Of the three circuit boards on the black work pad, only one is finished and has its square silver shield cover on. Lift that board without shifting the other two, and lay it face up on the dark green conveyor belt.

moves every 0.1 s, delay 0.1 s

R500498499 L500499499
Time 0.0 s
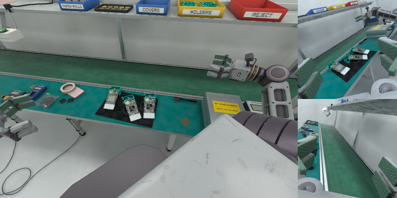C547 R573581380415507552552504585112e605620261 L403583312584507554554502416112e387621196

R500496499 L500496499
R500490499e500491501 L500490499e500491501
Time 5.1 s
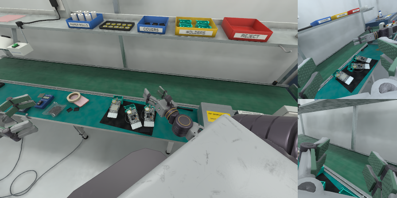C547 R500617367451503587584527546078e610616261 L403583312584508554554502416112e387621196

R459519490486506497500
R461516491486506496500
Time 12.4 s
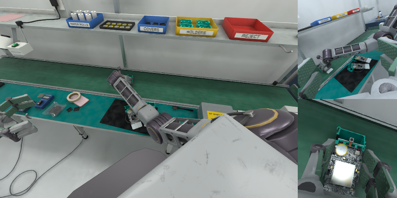C548 R458653439511565575599500485059e514618316 L404583312584507554554502416112e388621195

hold
hold
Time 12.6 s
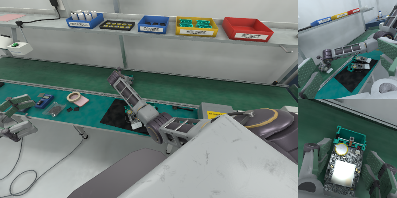C548 R458653439512566575599500485080e514618316 L404583312584507554554502416112e388621195

hold
hold
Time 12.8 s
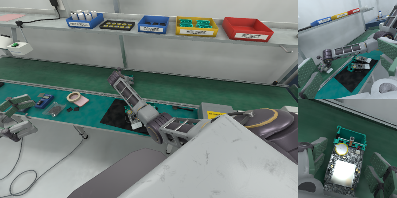C548 R458653439511565575599500485084e514618316 L404583312584507554554502416112e388621195

R501494496
R500486490
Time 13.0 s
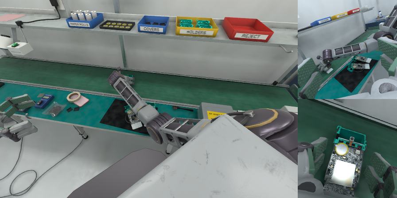C548 R458653439511565575599500485084e514619316 L404583312584507554554502416112e388621195

R499476483500500500528e501505493
R498466476e501506490
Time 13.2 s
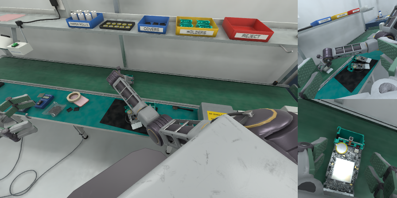C548 R458650436511566575599500485084e514620314 L404583312584507554554502416112e388621195

R497461473e498506488
R497461472e495504489
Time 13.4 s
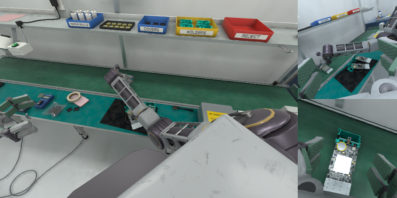C548 R457642431511565575599500486102e515622312 L404583312584507554554502416112e388621195

R498468477e495502492
R498476483e495500496
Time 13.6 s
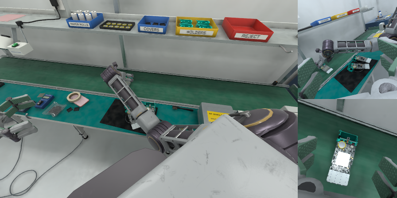C547 R456634425511565575599500486112e514623309 L404583312584507554554502416112e388621195

R500486490
R501493496
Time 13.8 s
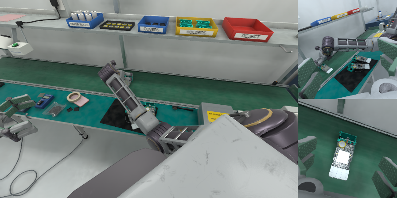C547 R456630422511565575599500485112e513624307 L404583312584507554554502416112e388621195

hold
hold
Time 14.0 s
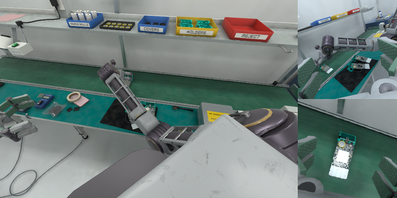C548 R456629422511565575599500485112e513624307 L404583312584507554554502416112e388621195

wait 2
R502497499
hold
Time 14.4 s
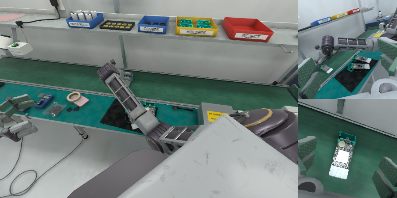C548 R456629422511565575599500485112e513624307 L404583312584507554554502416112e388621195

hold
hold
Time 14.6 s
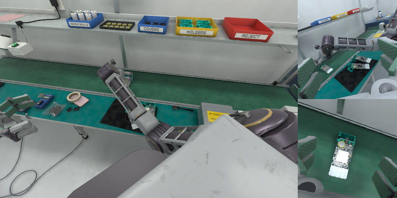C548 R456629421511565575599500485112e513624307 L404583312584507554554502416112e388621195

hold
hold
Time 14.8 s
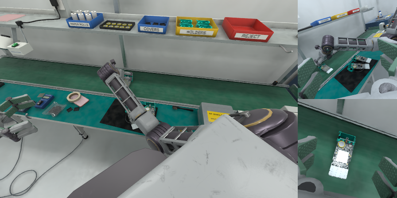C548 R456629421511565575599500485112e513624307 L404583312584507554554502416112e388621195

hold
hold
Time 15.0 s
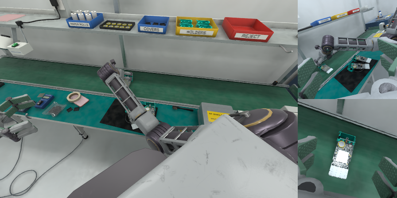C548 R456629421511565575599500485112e513624307 L404583312584507554554502416112e388621195

hold
hold
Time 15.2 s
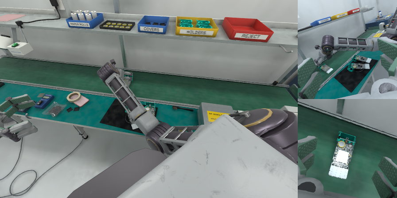C548 R456629421511565575599500485112e513624307 L404583312584507554554502416112e388621195

done
